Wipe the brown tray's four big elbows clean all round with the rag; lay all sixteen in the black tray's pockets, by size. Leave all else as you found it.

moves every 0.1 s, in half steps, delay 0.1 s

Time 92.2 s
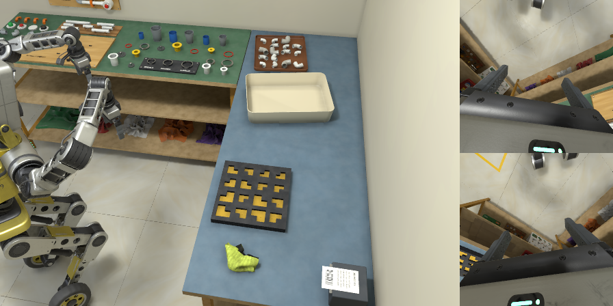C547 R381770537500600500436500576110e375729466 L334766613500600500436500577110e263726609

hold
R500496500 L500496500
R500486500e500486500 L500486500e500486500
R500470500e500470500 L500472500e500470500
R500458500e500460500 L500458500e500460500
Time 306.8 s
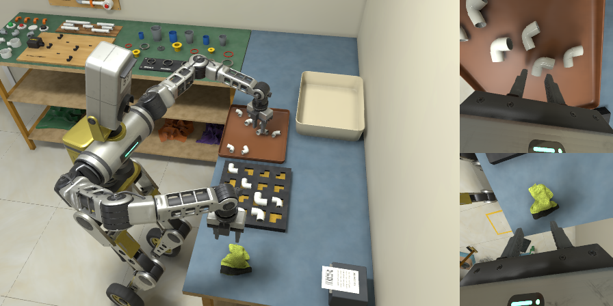C547 R495777419500600500598500482055e425715401 L527813580500600500574500433036e461745608

L500522500
L500514500
L500506500
L500502500500500500464
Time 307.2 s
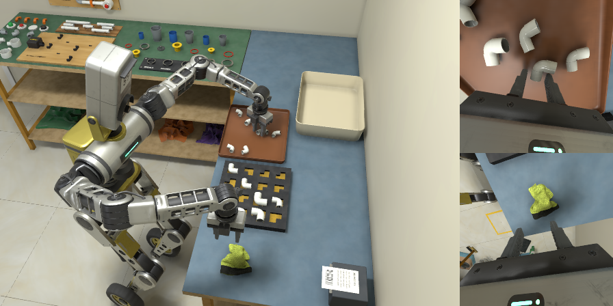C547 R495777419500600500598500482055e425715401 L527816580500600500574500433036e462745607

hold
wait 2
L500498500
L500488500
L500472500
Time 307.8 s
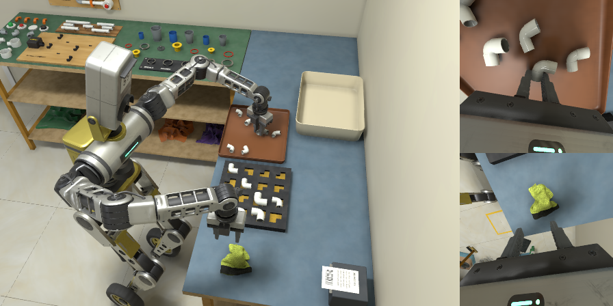C547 R495777419500600500598500482055e425715401 L527816580499600500574500433021e462745607

L498450499501502498500
L495434492500508500500
L488440467500534500500
L478454440500560500500
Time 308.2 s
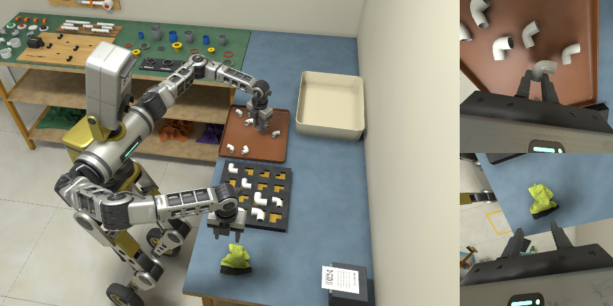C547 R495777419500600500598500482055e425715401 L526805579500600500570500429021e460745608

L472476424500578500500
L469492417499586502500
L468500415499588502500
L467500412500588500500e524480480
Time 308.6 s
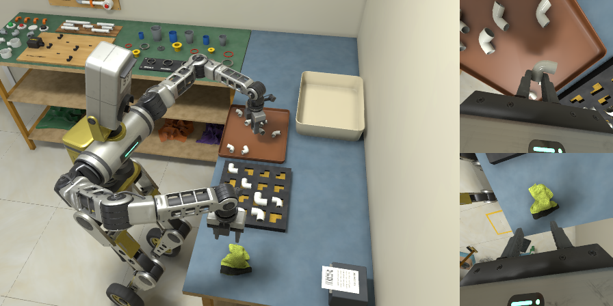C547 R495777419500600500598500482055e425715401 L520800562500600500519500402021e464743606

L466500413500588500500
L468500415500588500500
L468502415499590502500
L468500415497590501500
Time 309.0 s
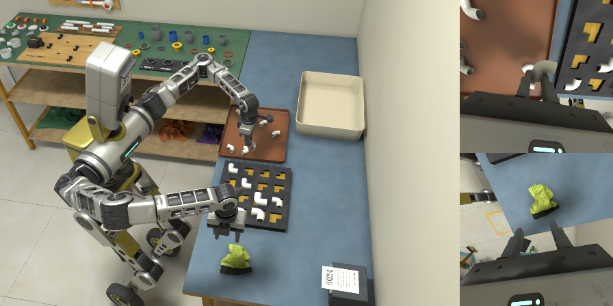C547 R495777419500600500598500482055e425715401 L513800544500600501454501411021e471739600

L468500415497588501500
L468500415500588500500e542476451
L466500413500588500500e544474440
L468500415500586500500e540478443
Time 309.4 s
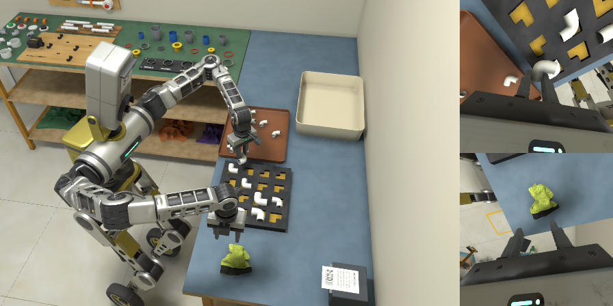C547 R495777419500600500598500482055e425715401 L505800525500600501409500459021e480734589

L469506420499582502500e539488437
L475512430499572502500e533494443
L484518457500546500500e521500462
L493520484498518499500
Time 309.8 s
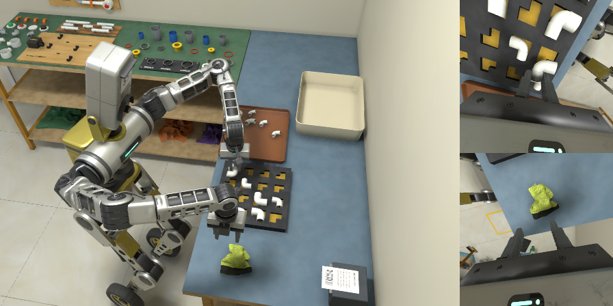C547 R495777418500600500598500482055e425715401 L499802509500600501401500514021e487732578

hold
L500504500
hold
L500500500
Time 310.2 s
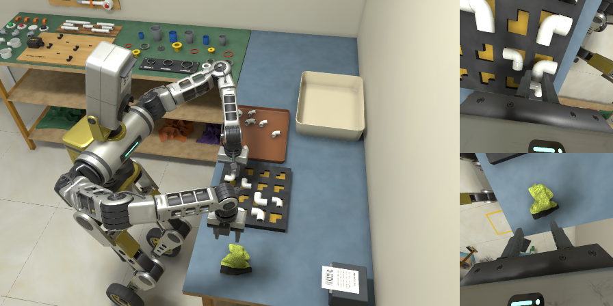C547 R495777419500600500598500482055e425715401 L499804508500600500402500518021e487733577

hold
hold
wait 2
L501500503
hold
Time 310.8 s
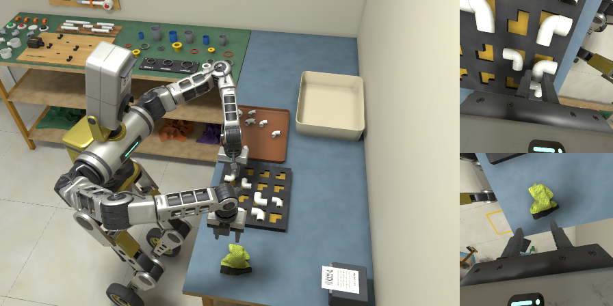C547 R495777419500600500598500482055e425715401 L499804508500600500402500517021e487733578

L500500500
hold
L500508500
L500522500
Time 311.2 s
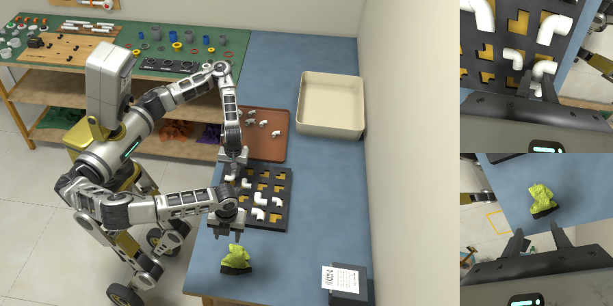C547 R495777418500600500598500482055e425715401 L499805508500600500402500517021e487733578

L500534500
L500536500
L500528500
L500518500
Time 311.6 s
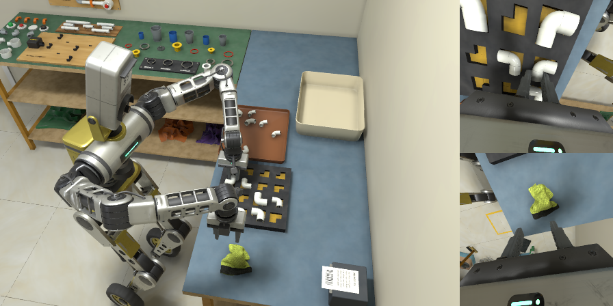C547 R495777419500600500598500482055e425715401 L499812508500600500402500517021e488736577

L500510500
L500504500
L502502501500500500510
L502502501500500500508
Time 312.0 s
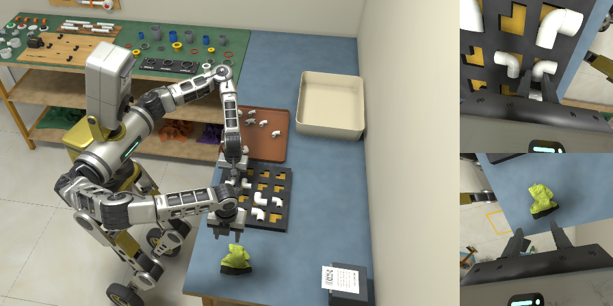C547 R495777419500600500598500482055e425715401 L499813508500600500402500518023e488737577

hold
hold
L500494500
L500484500
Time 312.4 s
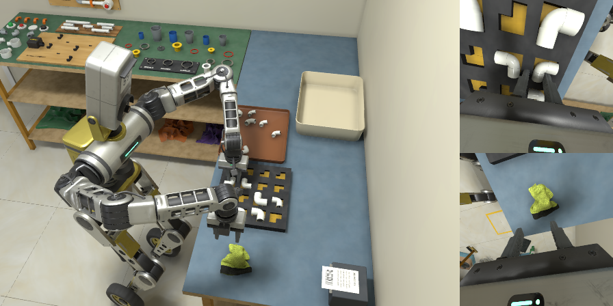C547 R495777419500600500598500482055e425715401 L499813509500600500402500517029e488737577

L498466503500500500503
L497446512500502500500
L497446538500504500500
L496466575500506500500e455498569
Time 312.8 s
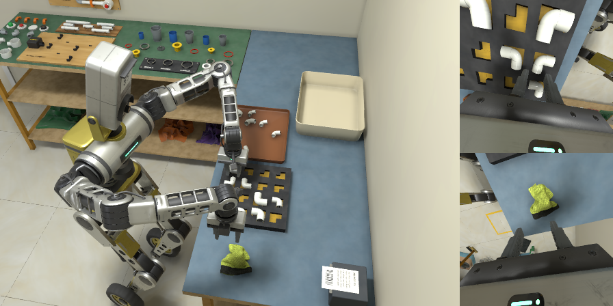C547 R495777418500600500598500482055e425715401 L499803512500600500402500519032e485734582

L494488602500506500500e437514590
L492498612502506501500
L493500613502508501500
L493500613502508501500
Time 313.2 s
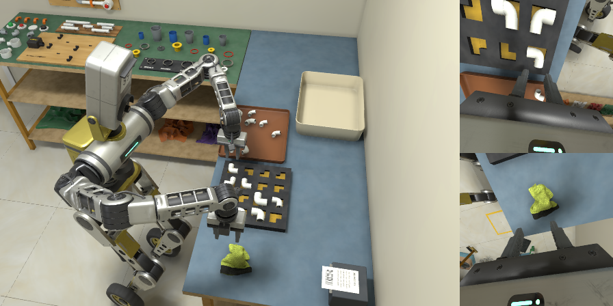C547 R495777419500600500598500482055e425715401 L497802535500600500403500524032e469740602

L493510599500508500500
L494528574
L499534544502502501500
L500528519
